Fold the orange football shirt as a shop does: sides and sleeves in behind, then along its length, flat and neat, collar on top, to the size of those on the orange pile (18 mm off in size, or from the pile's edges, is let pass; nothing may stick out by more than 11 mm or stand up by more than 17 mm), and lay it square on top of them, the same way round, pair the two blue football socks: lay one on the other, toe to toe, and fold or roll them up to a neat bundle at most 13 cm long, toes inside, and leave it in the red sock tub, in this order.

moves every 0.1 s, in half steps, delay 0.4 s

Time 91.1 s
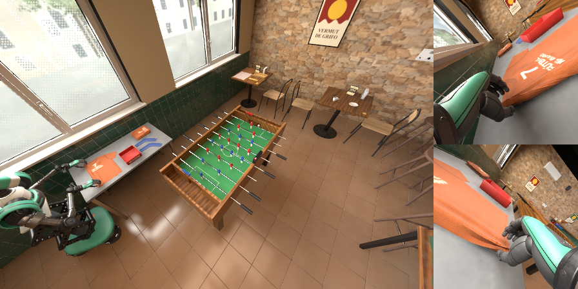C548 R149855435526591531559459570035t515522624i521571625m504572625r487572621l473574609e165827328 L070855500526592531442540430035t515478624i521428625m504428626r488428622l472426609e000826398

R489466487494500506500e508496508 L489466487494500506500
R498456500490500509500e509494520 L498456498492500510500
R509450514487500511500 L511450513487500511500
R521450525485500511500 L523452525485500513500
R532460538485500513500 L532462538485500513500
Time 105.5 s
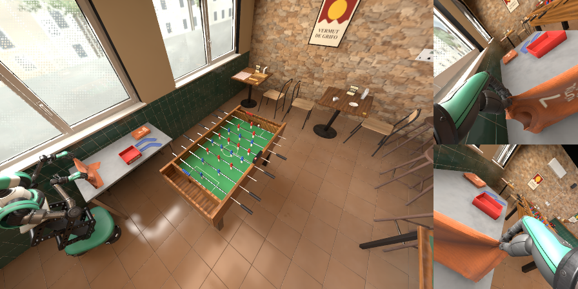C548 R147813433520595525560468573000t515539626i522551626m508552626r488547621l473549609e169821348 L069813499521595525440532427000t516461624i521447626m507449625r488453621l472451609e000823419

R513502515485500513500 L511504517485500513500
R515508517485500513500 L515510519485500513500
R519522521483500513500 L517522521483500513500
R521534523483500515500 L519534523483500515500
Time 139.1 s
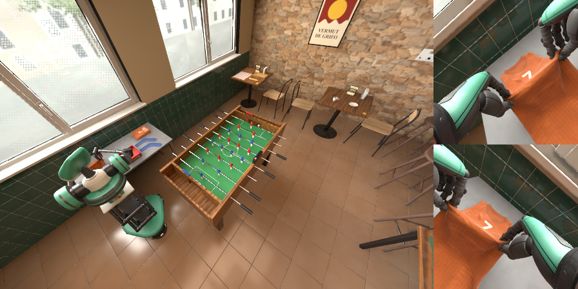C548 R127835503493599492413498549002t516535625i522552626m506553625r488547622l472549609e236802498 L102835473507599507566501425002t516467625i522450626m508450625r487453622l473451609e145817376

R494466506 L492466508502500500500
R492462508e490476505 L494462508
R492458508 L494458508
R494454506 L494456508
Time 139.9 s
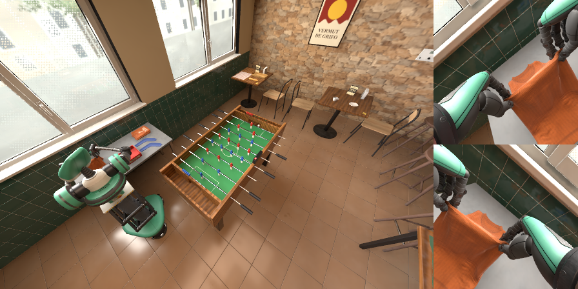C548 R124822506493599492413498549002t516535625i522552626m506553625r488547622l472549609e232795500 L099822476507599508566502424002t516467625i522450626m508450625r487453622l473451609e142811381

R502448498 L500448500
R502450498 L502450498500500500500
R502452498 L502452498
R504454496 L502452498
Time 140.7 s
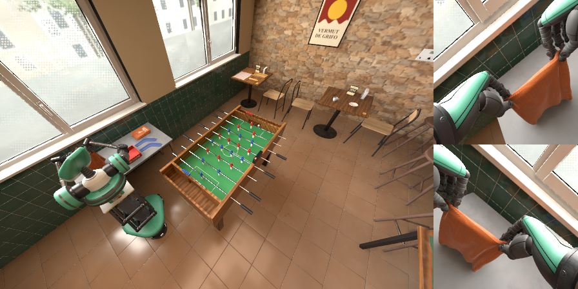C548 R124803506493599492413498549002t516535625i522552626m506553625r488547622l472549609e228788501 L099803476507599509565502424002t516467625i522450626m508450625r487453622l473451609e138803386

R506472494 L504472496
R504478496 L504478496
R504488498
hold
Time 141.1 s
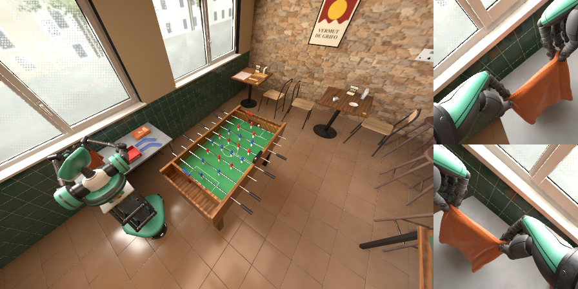C548 R125793505493599492413498549002t516535625i522552626m506553625r488547622l472549609e226783501 L100793475507599509565502424002t516467625i522450626m508450625r487453622l473451609e137798389

L500500500
hold
hold
hold
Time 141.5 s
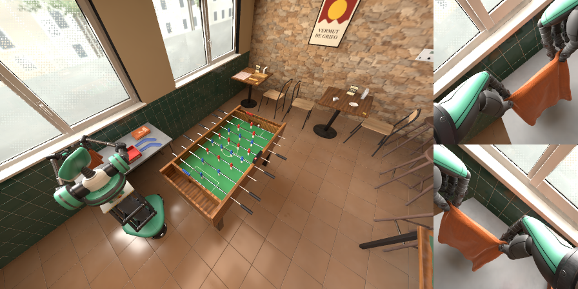C548 R126790505493599492413498549002t516535625i522552626m506553625r488547622l472549609e226782501 L101791475507599509565502424002t516467625i522450626m508450625r487453622l473451609e136797389

hold
hold
hold
hold
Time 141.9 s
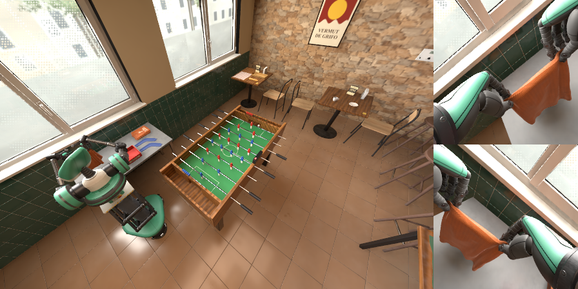C548 R126791505493599492413498549002t516535625i522552626m506553625r488547622l472549609e226782501 L101791475507599509565502424002t516467625i522450626m508450625r487453622l473451609e136797389

hold
hold
hold
R498500502 L500498500
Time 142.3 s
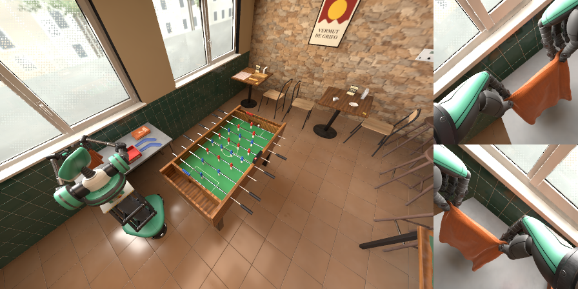C548 R126791505493599492413498549002t516535625i522552626m506553625r488547622l472549609e226782501 L101791475507599509565502424002t516467625i522450626m508450625r487453622l473451609e136797389

R490502507502500502500 L492500506502500502500
R481504515504500504500 L481502515504500504500
R477506519504500506500 L475506521504500504500e492488498
R473510523506500506500e494496498 L473508523504500506500e490488497
R473514521506500508500e496498498 L473512519506500508500e496496498
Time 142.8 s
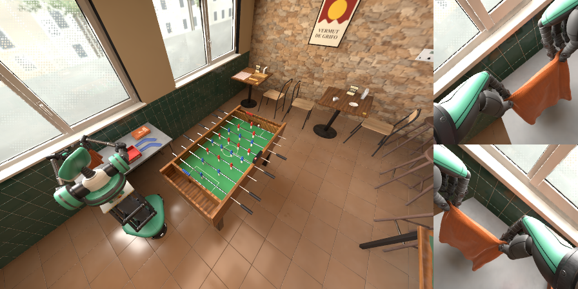C548 R125791505493599492413498549002t516535625i522552626m506553625r488547622l472549609e225782501 L100791475507599509565502424002t516467625i522450626m508450625r487453622l473451609e136796389

R477516519506500508500 L477516519508500508500
R483522515508500508500 L483518513508500508500
R490526509507500510500 L490524509508500508500
R500534502507500510500 L500532500507500510500
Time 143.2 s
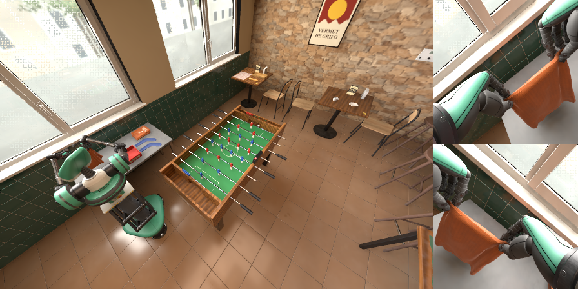C548 R120793510489599496413493549002t516535625i522552626m506553625r488547622l472549609e224782500 L095792479503599511565507424002t516467624i522450626m508450625r487453622l473451609e135794389

R508540494507500510500i496475487 L510540493507500510500
R517540487508500508500 L519540485508500508500
R525536479508500508500 L525536479506500506500
R531528474 L531526474504500504500
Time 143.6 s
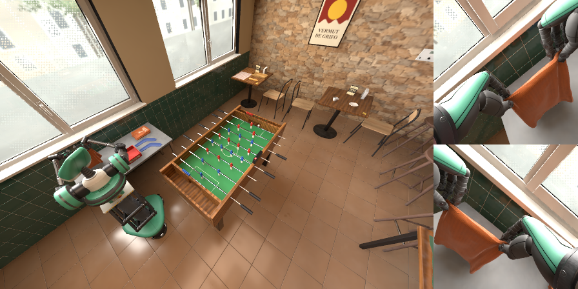C548 R116798513482598500414485549002t516535625i522552626m506554626r488547622l472549609e226786500 L091797482496599517564515425002t516467624i522450626m508449625r487453622l473451609e136799387

R538520468502500502500 L538518470504500504500
R542514466502500502500m499487493 L542514466
R544512462 L546512462
R544512462502500502500 L546512462500500502500
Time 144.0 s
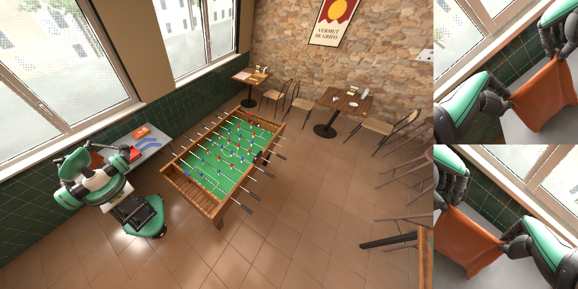C548 R120806510476597506415476548002t516536625i522552626m506554626r488547622l472549609e234794502 L095805479490597521563522426002t516466624i522449626m508449625r487453622l473451609e139808379

R542514464e538512508 L544514464
R540518468 L540518468502502500500
R535522472500498500500 L536520470502502500500
R531526474502498502500 L533524474500500502500
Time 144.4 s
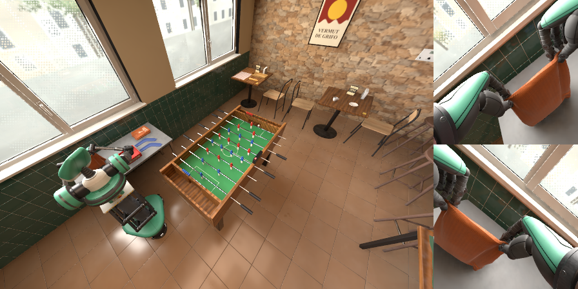C548 R129809502474596507416474547002t516536625i522552626m506554626r488547622l472549609e242798503 L104808472488597523563525426002t517466624i522449626m508449625r487453622l473451609e142815371

R529528473 L531526476500500502500
R529528475 L531528478
R527528479502500500500 L527528477
R523528479 L525528479500500500500
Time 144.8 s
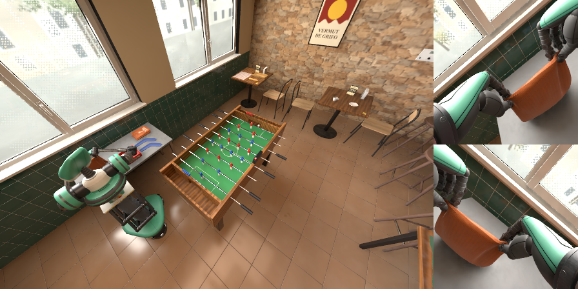C548 R137814496473596508416473547002t516536625i522553626m506554626r488547622l472549609e250801504 L112812465487596525562527427002t517466624i522449626m508449625r487453622l473451609e145820363

R521528481 L523528481
R519526485500500500500 L519526483500500502500
R517522487 L517522487
R515520489 L515518489
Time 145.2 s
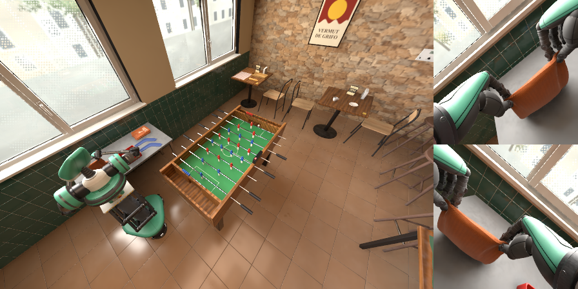C548 R143820491472596509416471546002t516536625i522553626m506554626r488547622l472549609e255804503 L118819460486596525562528427002t517466624i522449626m508449625r487453622l473451609e149824356

R510516491 L510516491502500500500
R506510494502500502500 L506510494
R502502498
R500500500500500500500
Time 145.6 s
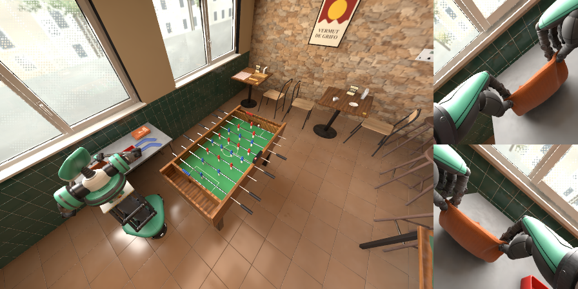C548 R147825487472596509416471546002t516536625i522553626m506554626r488547622l472549609e259807502 L122824457485596525562529427002t517466624i522449626m509449625r487453622l473451609e152826351

hold
hold
R500498500
hold
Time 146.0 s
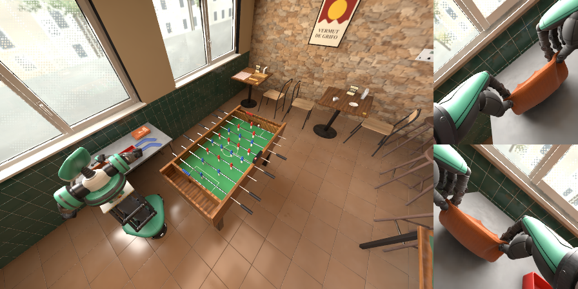C548 R148827487471595510417470546002t516536625i522553626m506554626r488547622l472549609e260807502 L123826456485595526562529427002t517466624i522449626m509449625r487453622l473451609e153827349

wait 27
R506506496 L504506496
R510512491 L510512493
R515518487e514502501 L517518487
R519520485502500502500e518502499 L519522485
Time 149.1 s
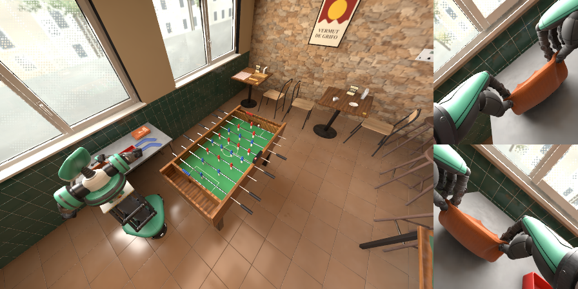C548 R148827487471595509416470546002t516536625i522553626m506554626r488547622l472549609e260807502 L123826456485595526562529427002t517466624i522449626m509449625r487453622l473451609e153827350

R521524483 L521526483502500502500
R523528481 L525526481
R525532477 L527530477e516500463
R527532477 L527532477
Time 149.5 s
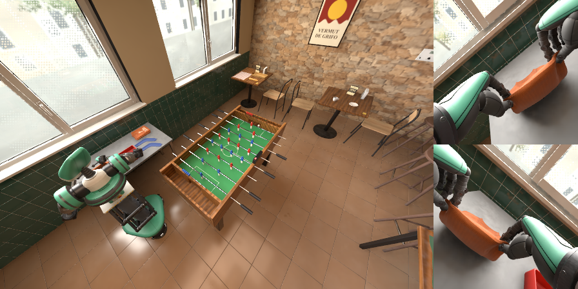C548 R150830485471595510417470546002t516536625i522553626m506554626r488547622l472549609e262808502 L125829454485595526562529427002t517466624i522449626m509449625r487453622l473451609e155827347

R529532477502500502500 L527532477502500502500
R529532475 L529532477
R529532475 L531532476
R527532477 L529530475
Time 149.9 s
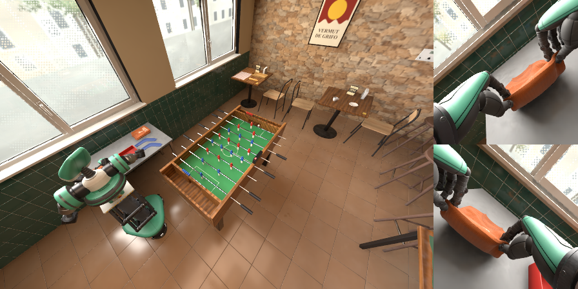C548 R155836480470595510417469546002t516536625i522553626m506554626r488547622l472549609e267810500 L130835450484595527562531427002t517466624i522449626m509449625r487453622l473451609e159828340

R527530477 L527530477
R525528477 L527528479
R523526481 L523524481
R521522483e514502497 L521520483
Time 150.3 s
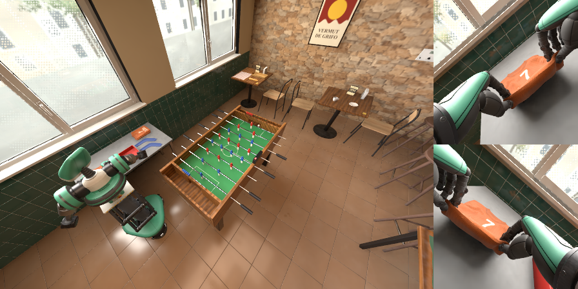C548 R162844475469595511417468546002t516536625i522553626m506554626r488547622l472549609e274812498 L137843445483595527561532428002t517466624i522449626m509449625r487453622l473451609e166829330

R519518485e510500499 L517516485
R513512489e508502496 L515514489
R506508494e504502496
Re500500498 L502502498
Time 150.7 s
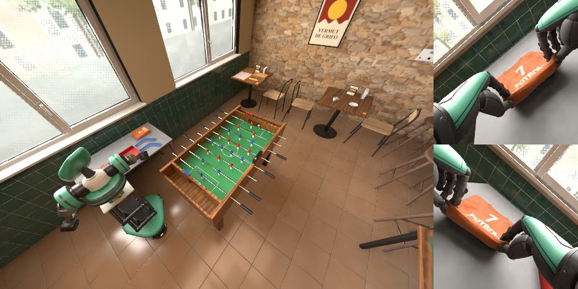C548 R167849471470595511417468546002t516536625i522553626m506554626r488547622l472549609e278813496 L142848440483595527561532428002t517466624i522449626m509449625r487453622l473451609e170828325

hold
hold
hold
hold
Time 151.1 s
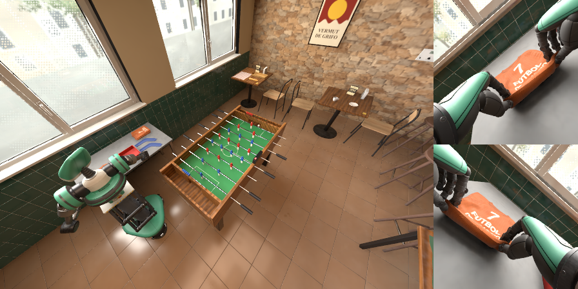C548 R169851469470595511417468546002t516536625i522553626m506554626r488547622l472549609e279814496 L144850439483595527561532428002t517466624i522449626m509449625r487453622l473451609e172828323

R502498498 Li496525487
R502498498502500500500t503536482i497481491m499492495r499504500l499503501 L502498498t503465483i497519491m496509495r500496500l498497501
R504500498t501513494i499500498m498505498r499515501l498514502 L504498496502502500500t500487495i499500498m496495500r499486501l497488502
R504500496t499489499i499517499m498512499r499523501l499521501 Lt499509500i500481500m497481501r499477501l499476501
R504498496t499482500m499517500r499526501l501522500 L502500496t499516500i500478499m499482500r500477500l500480500
R504498496t499477500i499521498m499518500r501515499l502513499 L504500496t499520501i499478499m500483499r501485499
Rt499487500i499511499m500510500l502507499 L504498496t499512500i499489499m500490499r501492499l502492499
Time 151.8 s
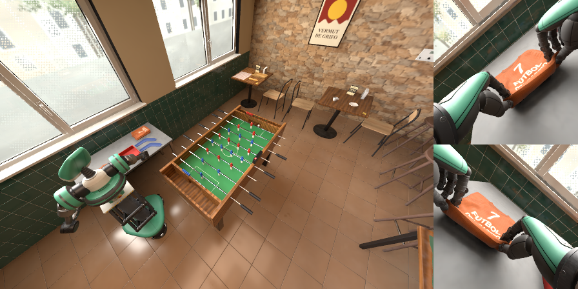C548 R169851469470595511417468546003t516536625i522553626m506554626r488548622l472550609e279814495 L144850439483595527561532428002t517466624i522449626m508449625r487453622l473450609e172827323

R502498498t500496500i500505500l501504499 Lt500503500i499497500m500495500
R502498498t500501501 Lt500499500
hold
Rt500501500 Li500501500
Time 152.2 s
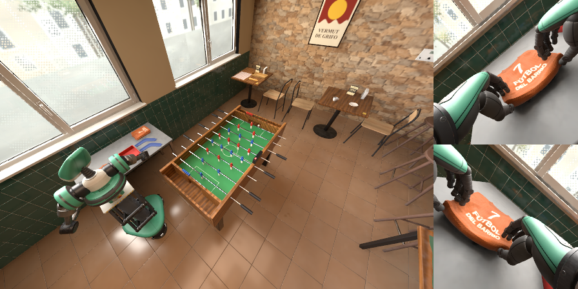C548 R170851468470595512417468546039t515519624i521573625m504574625r487575622l472574610e280814495 L145850438483594528561532427039t515481624i522425625m504428625r487427622l471428610e172827321

hold
hold
R510490493498500500500 L510490491498500498500
R517478485496500498500 L519478485496500498500
